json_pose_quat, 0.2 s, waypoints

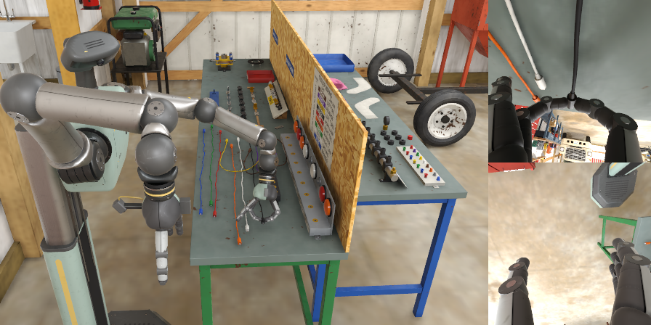R 340 -592 435, 0 0 -100, 0 100 0, 126, tips 0 -75 145, 23 74 147, 0 74 147, -23 74 147. L 612 23 36, -13 -47 -87, 99 -9 -9, 7, tips 0 15 129, 23 -91 138, 0 -10 131, -23 -93 137. Base. Camera 460 -1316 1057, 5 87 -49, 100 -6 0
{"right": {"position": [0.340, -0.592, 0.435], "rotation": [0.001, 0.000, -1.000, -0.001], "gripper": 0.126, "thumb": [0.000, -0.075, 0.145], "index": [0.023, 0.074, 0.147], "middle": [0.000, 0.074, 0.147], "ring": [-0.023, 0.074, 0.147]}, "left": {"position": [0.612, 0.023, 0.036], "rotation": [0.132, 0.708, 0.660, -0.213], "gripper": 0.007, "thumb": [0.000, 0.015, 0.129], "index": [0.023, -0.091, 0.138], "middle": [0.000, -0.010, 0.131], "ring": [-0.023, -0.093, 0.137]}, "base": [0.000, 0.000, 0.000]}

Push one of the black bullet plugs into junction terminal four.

{"left": {"position": [0.611, 0.022, 0.057], "rotation": [0.132, 0.709, 0.659, -0.214], "gripper": 0.000, "thumb": [0.000, 0.003, 0.121], "index": [0.023, -0.085, 0.142], "middle": [0.000, 0.008, 0.118], "ring": [-0.023, -0.086, 0.141]}}
